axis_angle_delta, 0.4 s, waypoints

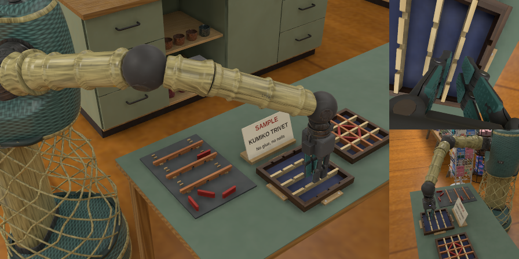R 1009 -353 60, 6 -1 -100, 62 -78 5, 20. Base. Camera 747 -1397 982, -7 80 -59, 100 7 -3

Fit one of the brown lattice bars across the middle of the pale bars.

position: -5.7 -0.5 2.1; rotation: -0.13 -0.99 0.00 14.7
base: 0.0 0.0 0.0
